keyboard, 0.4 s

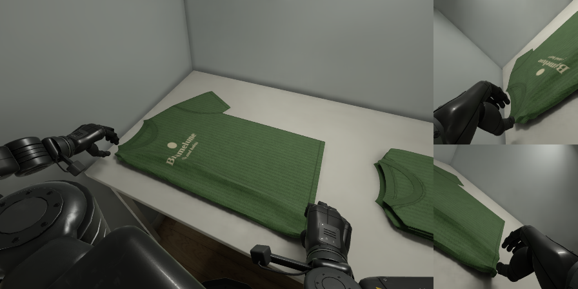R 196 478 172, 16 93 32, 40 -36 84, 32, tips 15 23 124, 21 70 126, 4 70 126, -12 71 122, -28 72 110. L -359 484 430, 6 93 36, -41 35 -84, 26, tips 15 -26 124, 21 -68 125, 4 -68 125, -13 -68 122, -27 -70 110. Base. Head 37 46. Camera 563, -2 75 67, 100 3 0

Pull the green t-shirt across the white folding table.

R> d11 r24 w18 k2 j1 L> d8 r24 w14 k2 j1 x1
